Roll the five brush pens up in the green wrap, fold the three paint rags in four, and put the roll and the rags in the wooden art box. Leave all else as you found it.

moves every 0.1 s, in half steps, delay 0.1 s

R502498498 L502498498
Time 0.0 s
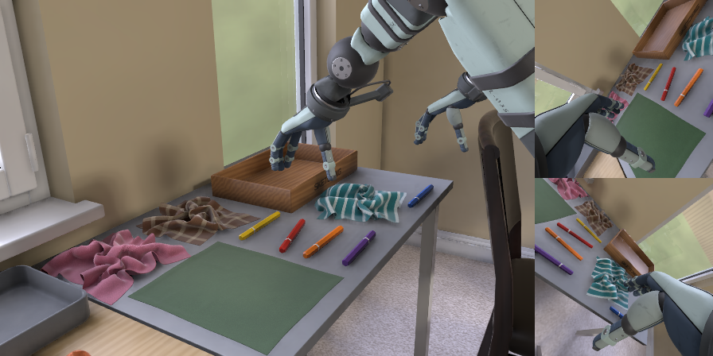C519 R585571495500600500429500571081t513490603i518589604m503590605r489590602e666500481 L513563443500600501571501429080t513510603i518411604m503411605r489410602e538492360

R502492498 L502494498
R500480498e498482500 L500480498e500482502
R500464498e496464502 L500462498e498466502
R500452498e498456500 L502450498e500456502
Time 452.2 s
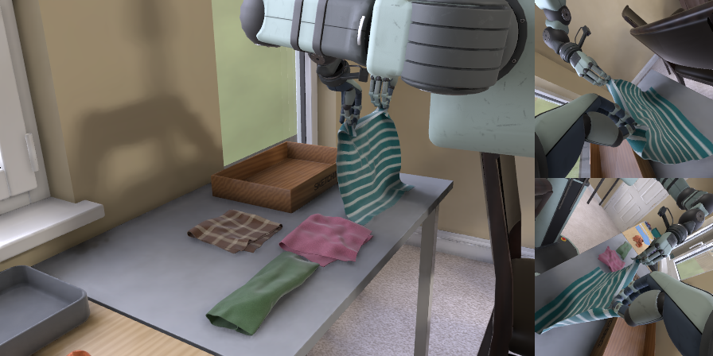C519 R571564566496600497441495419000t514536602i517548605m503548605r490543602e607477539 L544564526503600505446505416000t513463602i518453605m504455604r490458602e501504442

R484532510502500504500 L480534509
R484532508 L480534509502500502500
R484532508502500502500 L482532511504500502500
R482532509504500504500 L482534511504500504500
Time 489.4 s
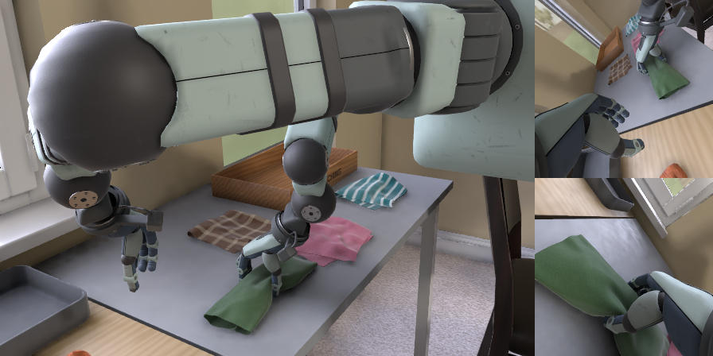C519 R492617440500600500415500553048t513514606i518572607m503577605r489576602e526522468 L451587404500600500486500401040t512487604i518434605m503435606r490434602e475512325

R498500502t500511497i500491498m500492499r500492500
Rt501512497i500489498m500491499r500491500
R500500502t501511497i500489498m500490499r500490500
R500500502t500505499i500493499m500492500r500490500
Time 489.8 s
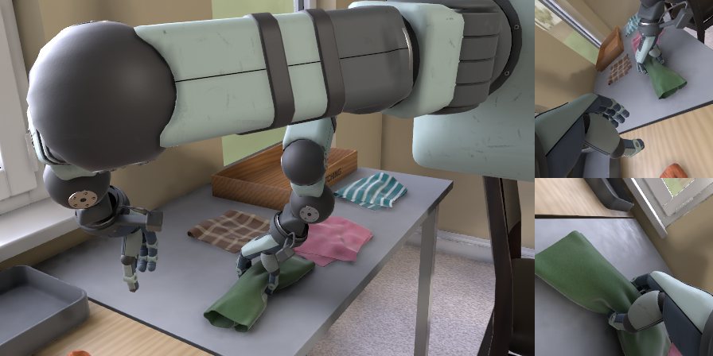C519 R492617440500600501415499553031t513523603i518563605m503568605r489568602e526522468 L451587405500600500486500401040t512487604i518434605m503435606r490434602e475512325

R500500502t500500501i500496500r500492500
R500500502t500498501i500499500
R500502502t500496501i500501500r500499500
Rt499495501m500499501
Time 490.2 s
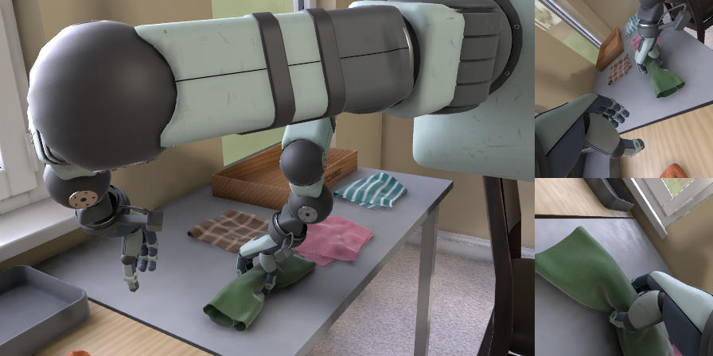C519 R491617441499600501415499553024t513524603i518559605m503562605r489560602e526522468 L451587404500600500486500401040t512487604i518434605m503435606r490434602e475512325

R502502502t499494501i500502501r500501500
R502502502t499494501m500499500r500501500
R502500502t499493501
Rt499493501
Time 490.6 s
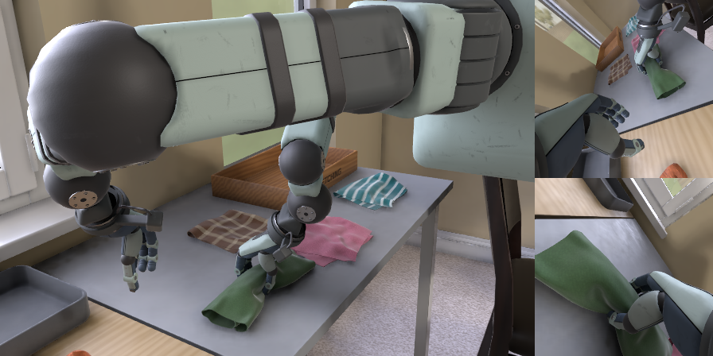C519 R490617441499600501415499553027t513521604i518560605m503561605r489561602e526522469 L451587404500600500486500401040t512487604i518434605m503435606r490434602e475512325

R504502500
R504502500t500495501
hold
hold
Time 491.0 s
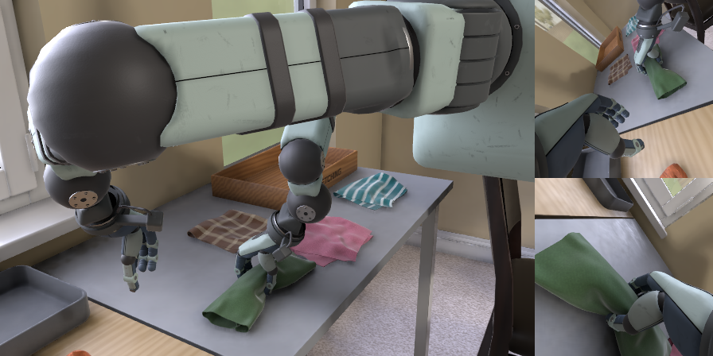C519 R490617441499600501415499553030t513518604i518561606m503561605r489561602e526522469 L451587404500600500486500401040t512487604i518434605m503435606r490434602e475512325

hold
hold
hold
hold
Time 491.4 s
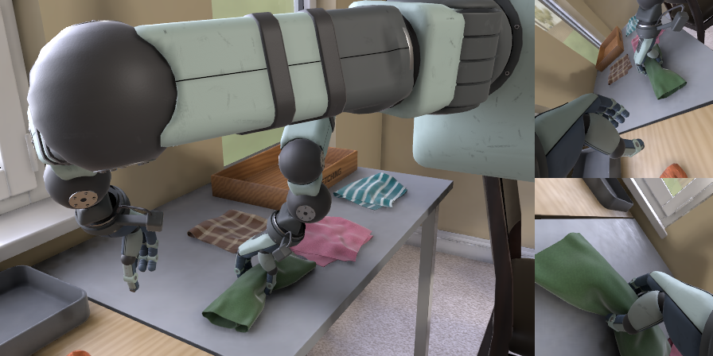C519 R490617441500600501415499553031t513518605i518561606m503561605r489561602e526521469 L451587405500600500486500401040t512487604i518434605m503435606r490434602e475512325

hold
hold
hold
Rt500499500i500497499m500499500r500498500
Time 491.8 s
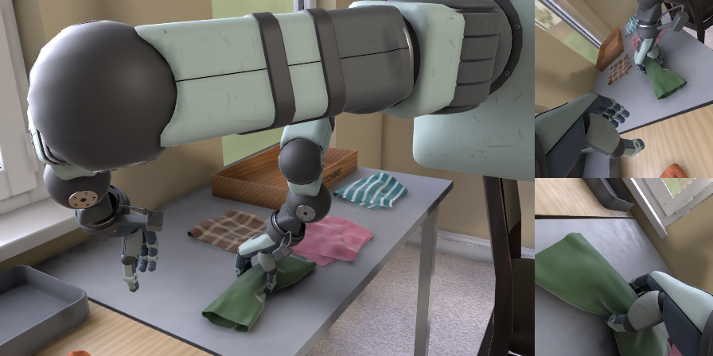C519 R490617441500600501415499553031t513518605i518561606m503561605r489561602e526521469 L451587404500600500486500401040t512487604i518434605m503435606r490434602e475512325

Rt500505500i500494500m500496500r500495500
Rr500495500
Ri500495500m500495500r500495500
Rt500506500i500495500m500495500r500495500
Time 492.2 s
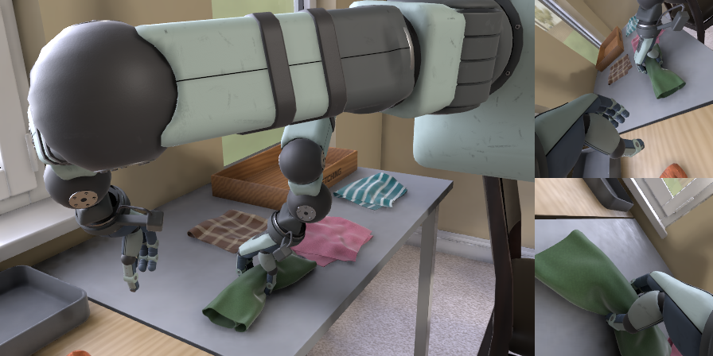C519 R491617441500600500415499553025t513519605i518557606m503558605r489557602e526521469 L451587404500600500486500401040t512487604i518434605m503435606r490434602e475512325

Rm500495500
Rt500507500
Rt501506499i500496499m500499500r500496500
Rt501512497i500493498m500498499r500493500
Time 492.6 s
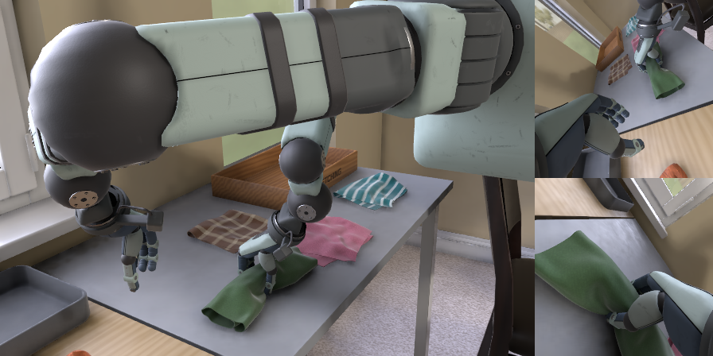C519 R491617441500600500415500553021t512520605i518553606m503553605r489553602e526521469 L451587404500600500486500401040t512487604i518434605m503435606r490434602e475512325

Rt501514497i500492498m500497499
Rt501513497
hold
hold
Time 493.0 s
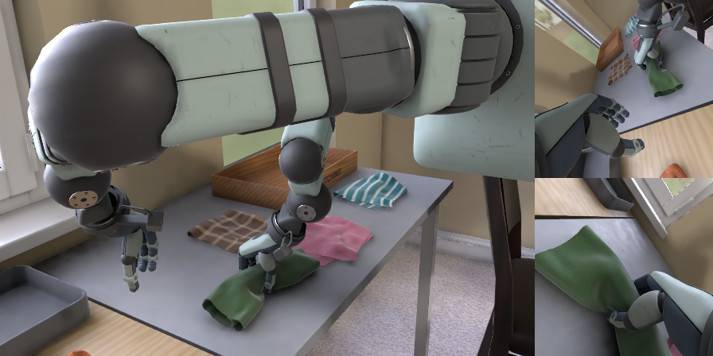C519 R491617441500600500415500553017t513522605i518552606m503551605r489549603e526521469 L451587404500600500486500401040t512487604i518434605m503435606r490434602e475512325

Rt501511497i499494498
Rt501510498
Ri500495499r501497499
hold
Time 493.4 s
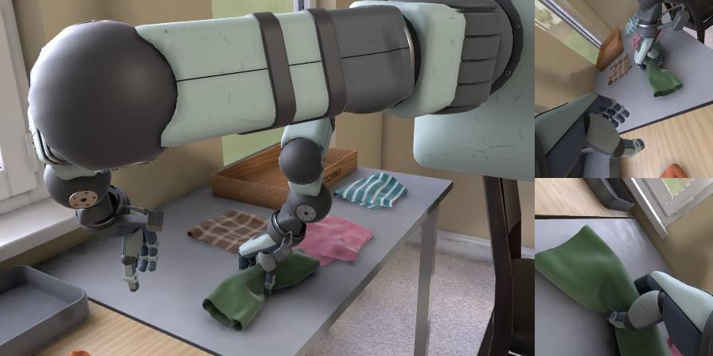C519 R491617441500600500415500553017t513521605i517552606m503551605r489549603e526521469 L451587404500600500486500401040t512487604i518434605m503435606r490434602e475512325

hold
R502498500
Rt500509498
R502496500e502508510
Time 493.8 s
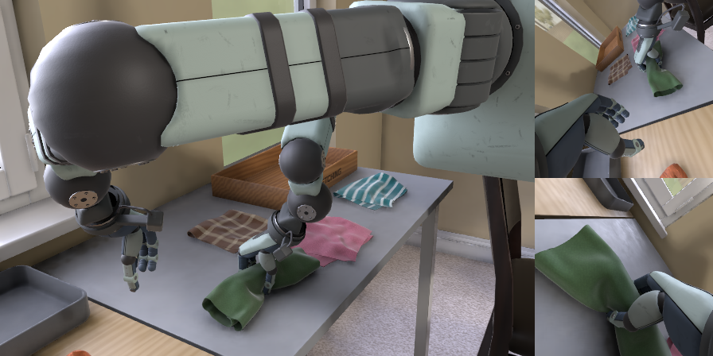C519 R491617441500600501415499553017t513522605i518552606m503551605r490549603e526521469 L451587405500600500486500401040t512487604i518434605m503435606r490434602e475512325

R502492502500500502500t500507498i499495498r500497499
R502488504
R502482502t500507499i499496499
R502480500t500509498i500495498r500497499
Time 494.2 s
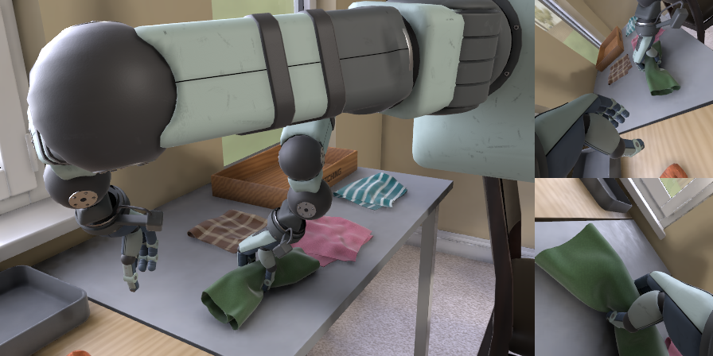C519 R490615441499600501415499553017t513522605i517552606m503551605r489548603e527522470 L451587405500600500486500401040t512487604i518434605m503435606r490434602e475512325

R500478502t500512498i500493498m500499500
R498476506500500502500
R496472510t500511498
R494468512502500502500t500510498
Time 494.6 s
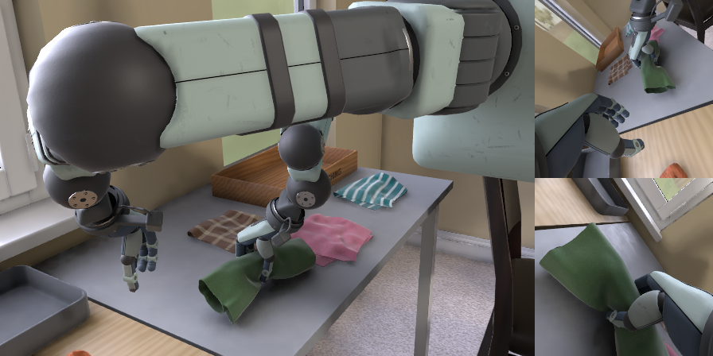C519 R490610442498600501415498553017t513522605i518552606m503551605r489548603e527519471 L451587404500600500486500401040t512487604i518434605m503435606r490434602e475512325

R494464514502502502500t500508498i500494499
R492462516502502502500t500507499i500495499
R492462516t499506499m501500500
R493464518502502502500
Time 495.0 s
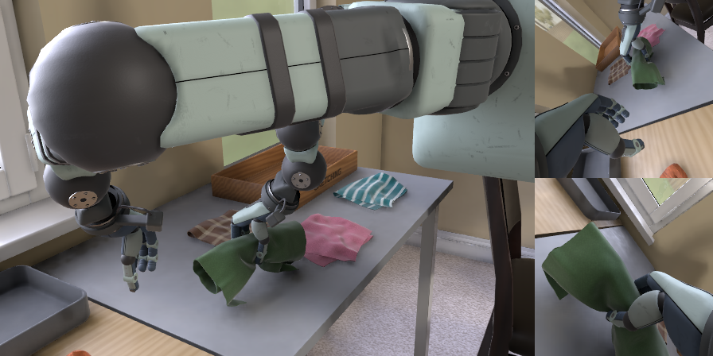C519 R488603445497600502415496553017t513522605i518552606m503551605r489548603e527513473 L451587404500600500486500401040t512487604i518434605m503435606r490434602e475512325

R492466516i500496499
R492470514t499506499m499500500
R494476512500500502500
R498484508t499505499
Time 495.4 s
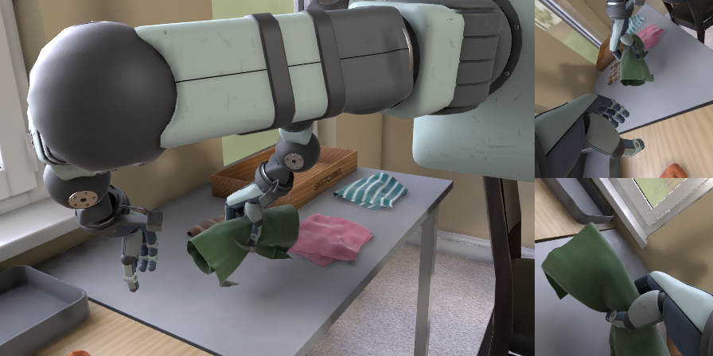C519 R485596449496600503416495554018t513521605i518552606m504551605r489548603e528507476 L451587404500600500486500401040t512487604i518434605m503435606r490434602e475512325

Rr501497499
R502496500
hold
Rr500497499
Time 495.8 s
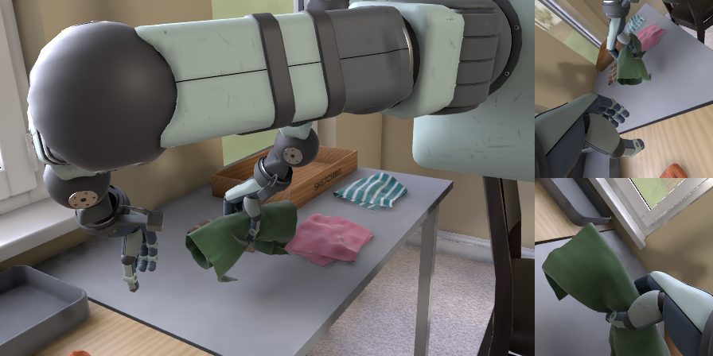C519 R485595449495600503416495554018t513521605i518552606m503551605r490547603e528506477 L451587405500600500486500401040t512487604i518434605m503435606r490434602e476512325

hold
hold
hold
hold
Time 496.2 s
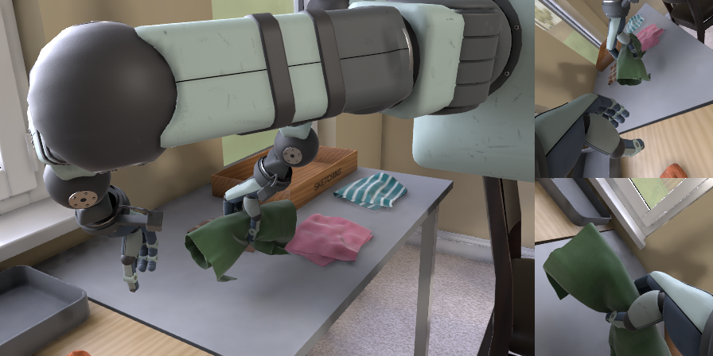C519 R485595449495600503416495554018t513521605i518552606m503551605r489547603e528506477 L451587404500600500486500401040t512487604i518434605m503435606r490434602e476512325

hold
hold
hold
hold
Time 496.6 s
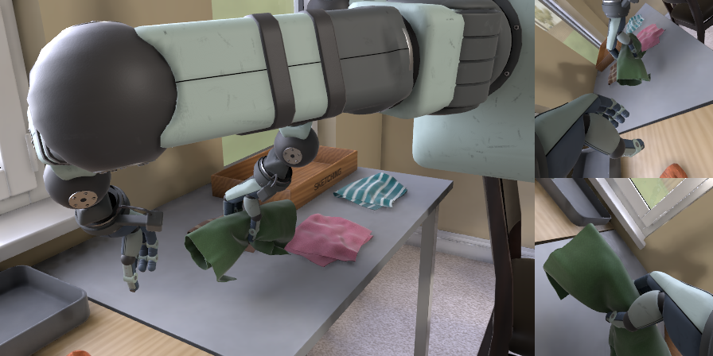C519 R485595449495600503416495554018t513521605i518552606m503551605r489547603e528506477 L451587404500600500486500401040t512487604i518434605m503435606r490434602e476512325

hold
hold
hold
hold
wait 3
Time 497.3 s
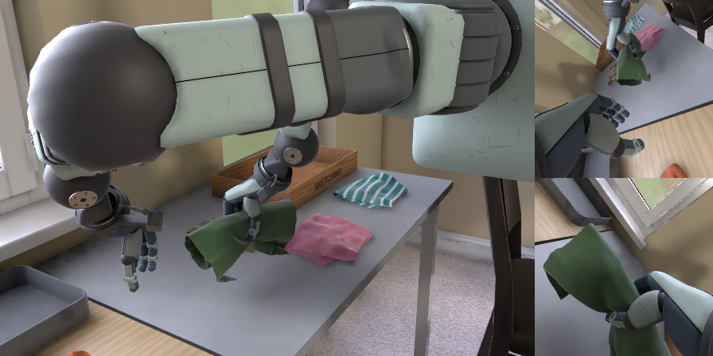C519 R485595449495600503416495554018t513521605i518552606m503551605r489547603e528506477 L451587405500600500486500401040t512487604i518434605m503435606r490434602e476512325

R502492500t500509498i499495499m500499500
R502486500t500513497i499493498m500498500
R504482502t500514497i499492498
R504480502
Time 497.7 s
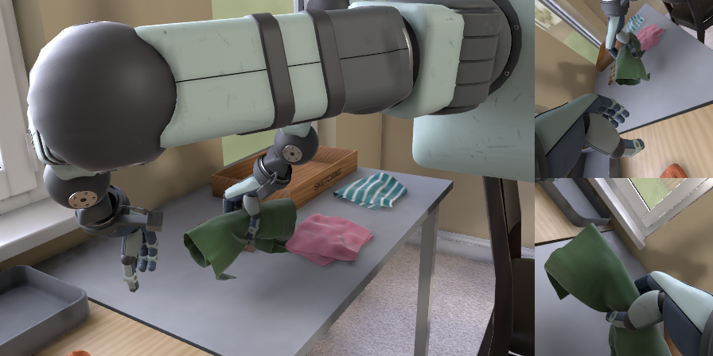C519 R485593449495600503416495554017t513521605i518552606m503550605r489547603e528505477 L451587405500600500486500401040t512487604i518434605m503435606r490434602e476512325

R502480500m501498499e500478492
R502484500i500491497e500476490
hold
Rt500514497m500498499
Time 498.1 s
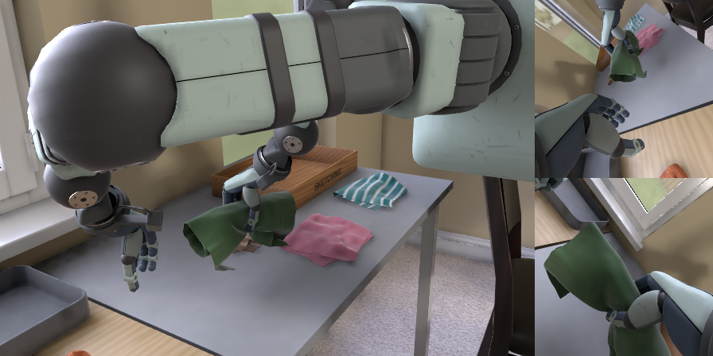C519 R485590449495600503416494554017t513522605i517552606m504550605r489547603e529500476 L451587404500600500486500401040t512487604i518434605m503435606r490434602e476512325

hold
hold
hold
hold
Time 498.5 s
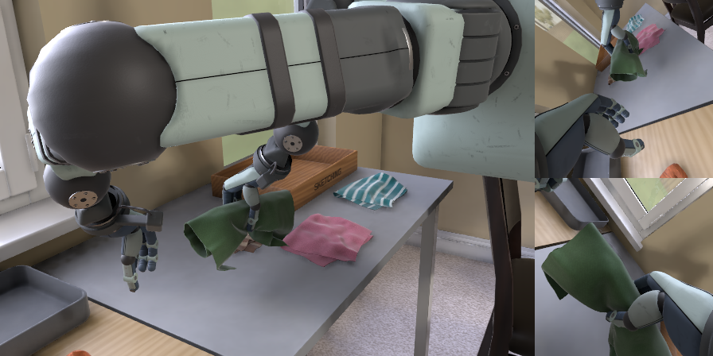C519 R485590449495600503416495554017t513521605i518552606m504550605r489547603e529500476 L451587405500600500486500401040t512487604i518434605m503435606r490434602e475512325

B501499500
B502497500
Rr500497499 B503495500
B504495500
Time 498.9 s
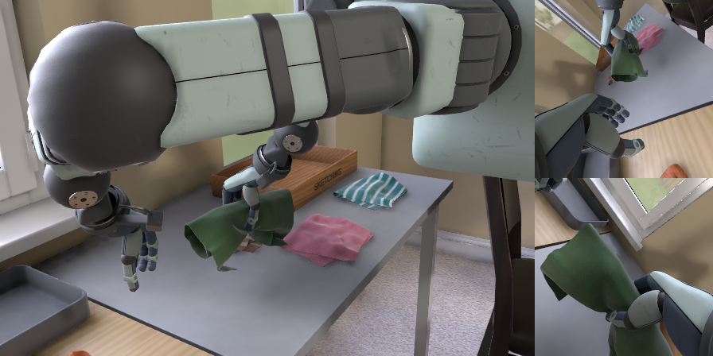C519 R485590450495600503416495554017t513521606i518551606m503550605r489547603e529500477 L451587405500600500486500401040t512487604i518434605m503435606r490434602e475512326

B505494500
B506493500
B506493500
B506493500
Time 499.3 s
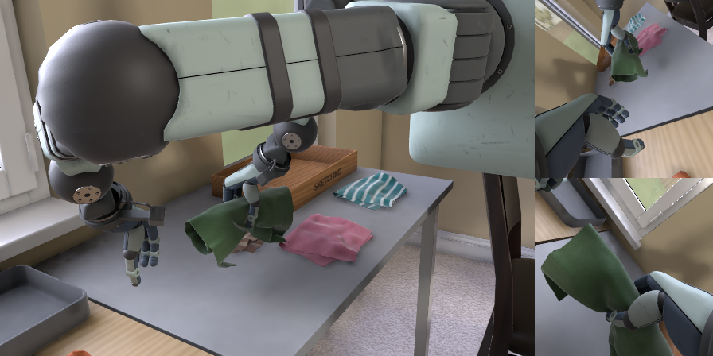C519 R484590453495600503416495554017t513521606i518551606m503550605r489547603e528500480 L451587409500600500486500401040t512487604i518434605m503435606r490434602e475512329

B506492500
B506492500
B506492500
B506492500
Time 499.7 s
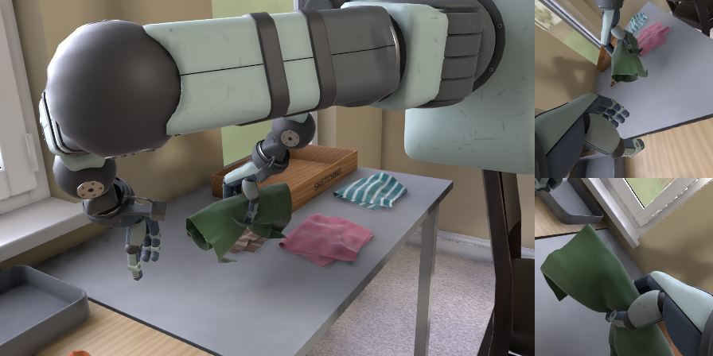C519 R484590458495600503416495554017t514521606i518551606m503550605r489547603e528500485 L450587413500600500486500401040t512487604i518434605m503435606r490434602e475512333

B506493501
B505494501
B504495500
B503496500
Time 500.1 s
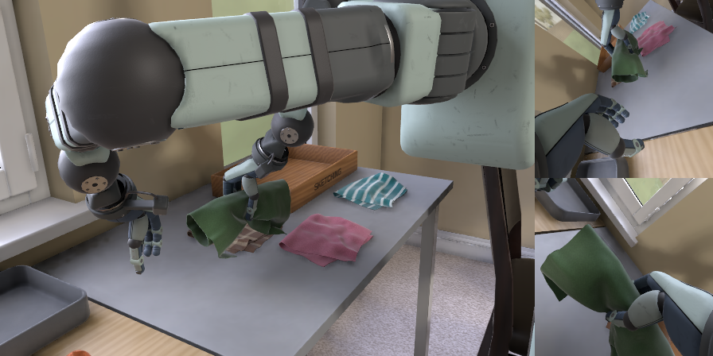C519 R484590462495600503416495554017t514521606i518551606m503550605r489547603e528500489 L450587417500600500486500401040t512487604i518434605m503435606r490434602e475512337

hold
B501499500
hold
B501499500
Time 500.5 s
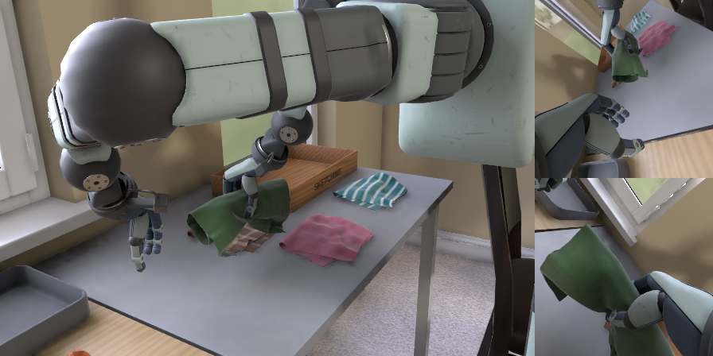C519 R484590463495600503416495554017t514521606i518551606m503550605r489547603e528500490 L450587418500600500486500401040t512487604i518434605m503435606r490434602e475512338

B502498500
B503496500
B504495500
B504494500
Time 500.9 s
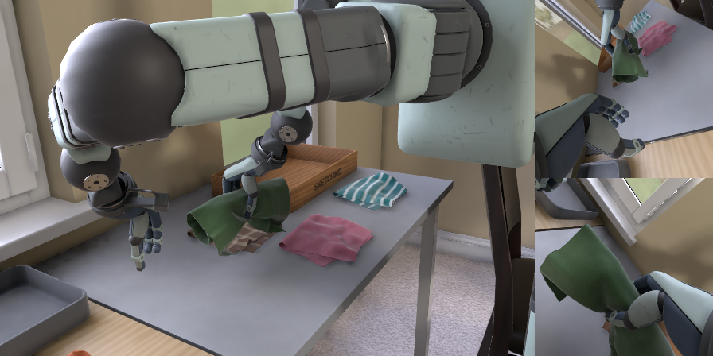C519 R484590464495600503416495554017t514521606i518551606m503550605r489547603e527500491 L450587419500600500486500401040t512487604i518434605m503435606r490434602e475512340

B505494500
B506493500
B506492500
B506492500
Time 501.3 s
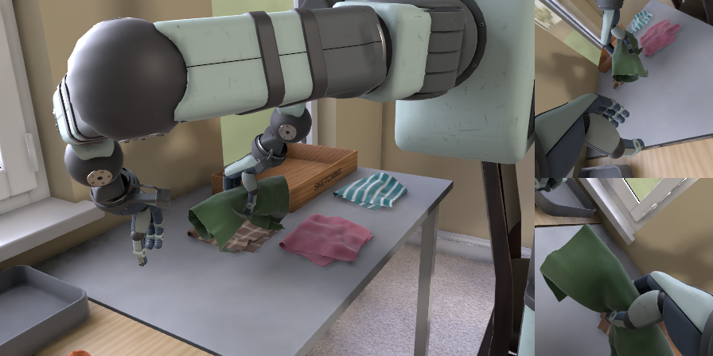C519 R483590468495600503416495554017t514521606i518551606m503550605r489547603e527500495 L450587423500600500486500401040t512487604i518434605m503435606r490434602e474512343

B506492500
B506492500
B506493500
B506493500
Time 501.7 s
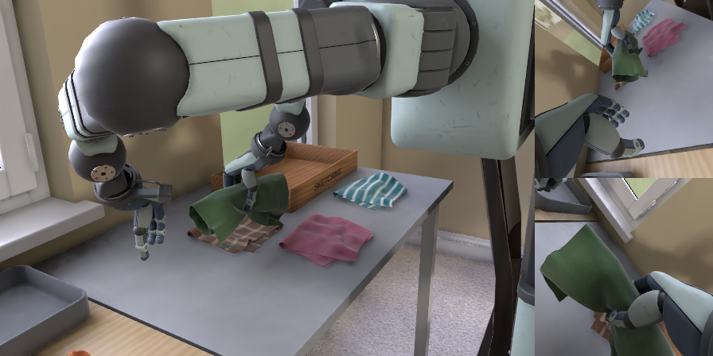C519 R483590472495600503416495554017t514521606i518551606m503550605r489547603e527500499 L449587427500600500486500401040t512487604i518434605m503435606r490434602e474512348

B505494500
B504494500
B504495500
B503496501
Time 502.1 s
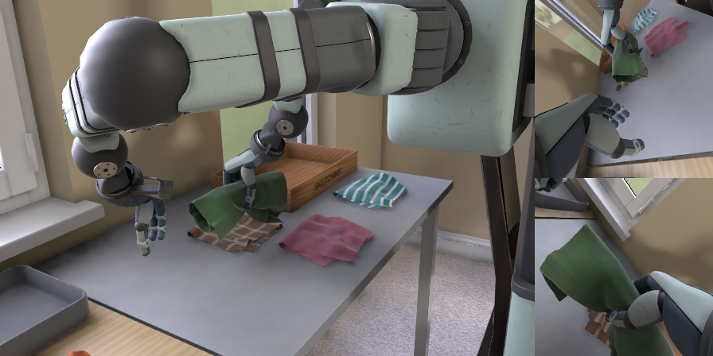C519 R483590476495600503416495554017t514521606i518551606m503550605r489547603e527500503 L449587431500600500486500401040t512487604i518434605m503435606r490434602e474512351

hold
B501499500
B501499500
B502497500
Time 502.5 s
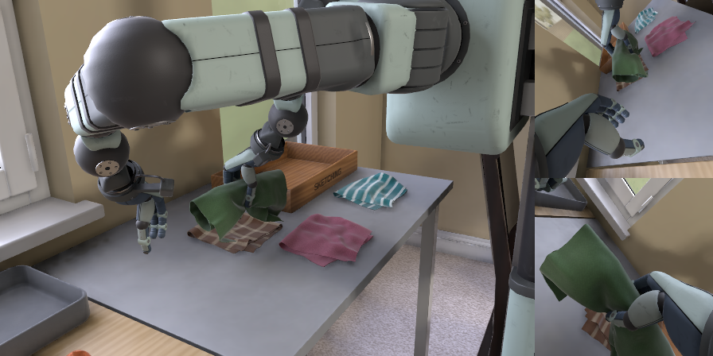C519 R483590477495600503416494554017t514521606i518551606m503550605r489547603e526500504 L449587432500600500487500401040t512487604i518434605m503435606r490434602e474512353

B503496500
B503497500
hold
hold
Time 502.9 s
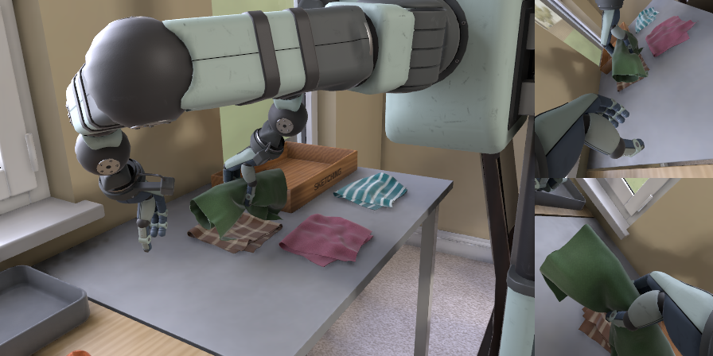C519 R483590479495600503416495554017t514521606i518551606m503550605r489547603e526500506 L449587434500600500487500401040t512487604i518434605m503435606r490434602e474512354

hold
hold
hold
hold
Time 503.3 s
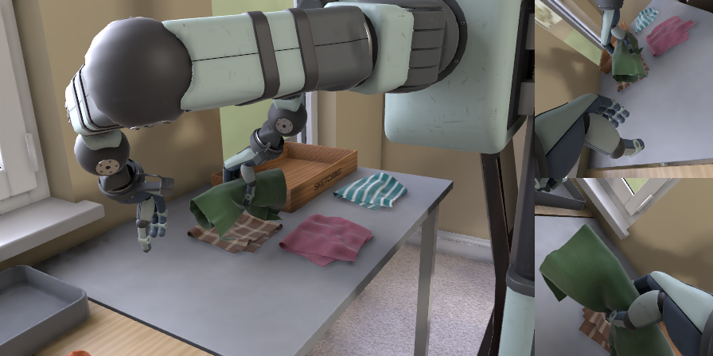C519 R483590478495600503416494554017t514521606i518551606m503550605r489547603e526500506 L449587433500600500487500401040t512487604i518434605m503435606r490434602e474512354

hold
hold
hold
hold
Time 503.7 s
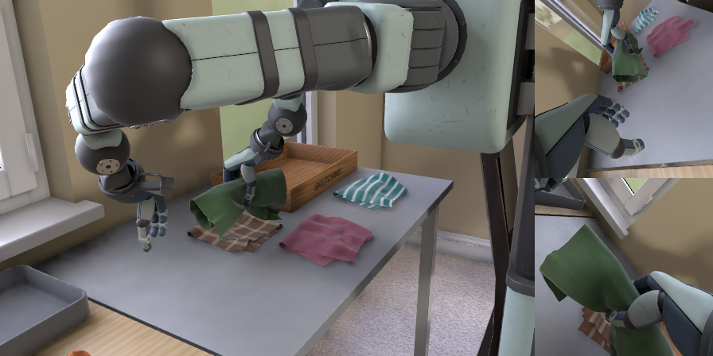C519 R482590479495600503416495554017t514521606i518551606m503550605r489547603e526500506 L449587434500600500487500401040t512487604i518434605m503435606r490434602e474512354

R504494514 L506496504500498500500
R509490528 L510494506
R511486542500500502500 L514492508500496500500
R512486550 L518492509500494500500
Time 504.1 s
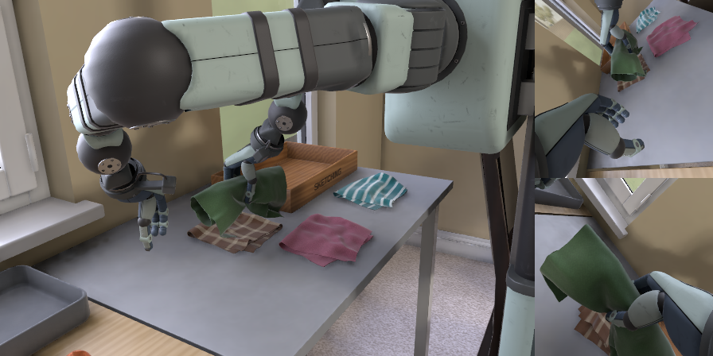C519 R483589482495600503416494554017t514521606i518551606m503550605r489547603e528499508 L449586434500600500488500401040t512487604i518434605m503435606r490434602e474512354

R514484558502500502500 L518490511500494502500
R514482564 L520490513500496502500
R514482570502500502500 L522490515500494500500
R516482574502500504500e546490563 L523490517500494500500
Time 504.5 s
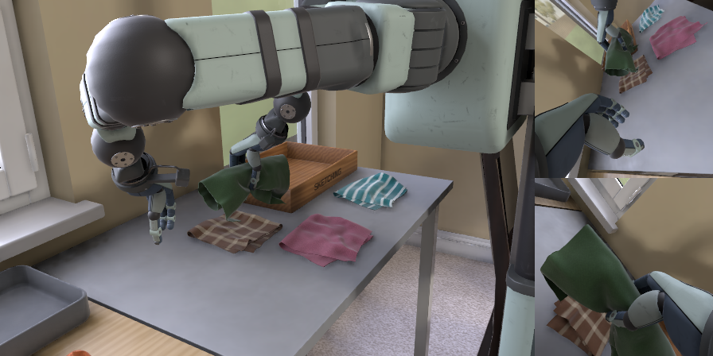C519 R485586494494600504416493554017t514521606i518551606m503550605r489547603e533495518 L453585437500600500491500400040t512487604i518434605m503435606r490434602e474512353

R516484578502502504500 L523488519500496500500
R516486578 L523488519500496500500
R516488574502500502500 L521490519500496500500
R516492572502500504500 L521490519
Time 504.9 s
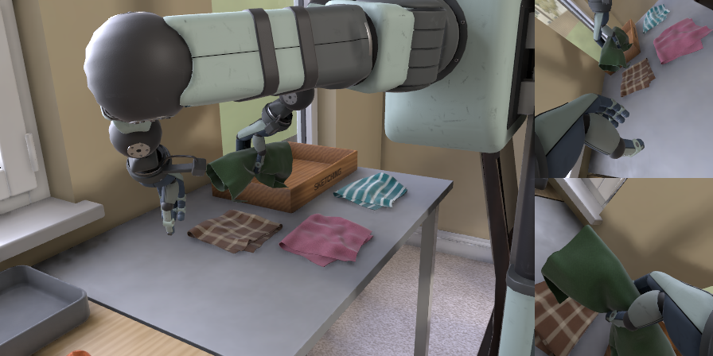C519 R487583511492600505417490554017t514521606i518551606m503550605r489547603e544492532 L457583441500600500496500400040t512487604i518434605m503435606r490434602e474511354

R516494572504500504500 L521490521
R516496570504500504500e555508542 L521492523
R514498570502500506500 L519492525
R516500574502502506500 L521490527
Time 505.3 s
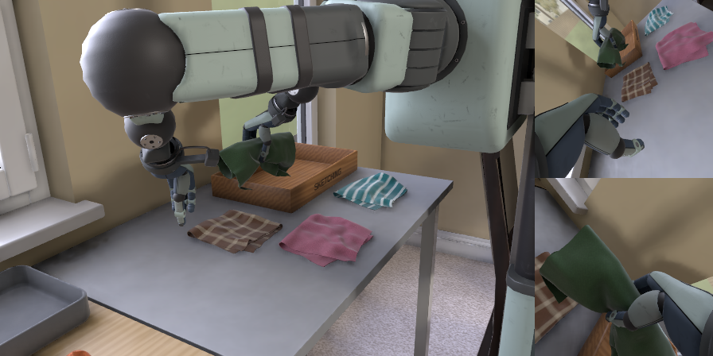C519 R490581526489599508417487554017t514521606i518551606m503550605r489547603e556492542 L461581445500600500496500400040t512487604i518434605m503435606r490434602e472511357

R516498576504502506500 L523488527
R516498574504500506500 L525490527
R516498574504500506500 L523490529
R516498576504500506500e553516522 L523490529
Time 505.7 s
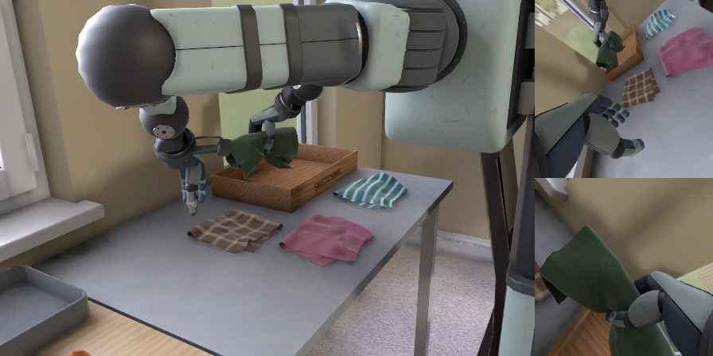C519 R492582543485598510418482554017t514521606i518551606m503550605r489547603e568493549 L465579452500600500496500400040t512487604i518434605m503435606r490434602e469510362

R516498574504500506500 L523492529
R516500572504500506500 L523492529e489502530
R514498568504500508500 L523492527e489504528
R514498564504500508500 L521494525
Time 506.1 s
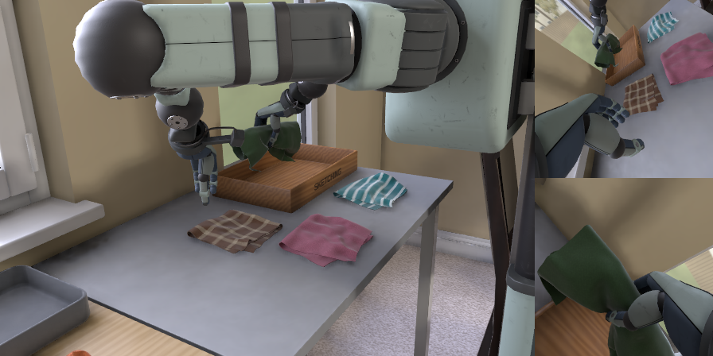C519 R494582559481597513419477553017t514521606i518551606m503550605r489547603e579497553 L470578459500600500496500400040t512487604i518434605m503435606r490434602e467509368

R512496560506500508500 L519496523
R514502558506500506500 L519498521
R512508556506500508500 L519498521504500500500
R512518556506500510500 L519498519506500500500
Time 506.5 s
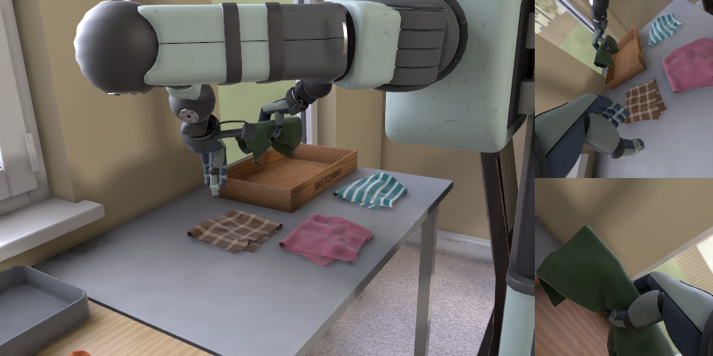C519 R496582573475596516420471552017t514521606i518551606m503550605r489547603e585499555 L474577464500600500496500400040t512487604i518434605m503435606r490434602e465508374

R512526554506500510500 L517498517510500500500
R509530548508500510500 L515498518512498500500
R507526536506500508500 L512500512510498500500
R505518524504500508500 L510500508508500500500
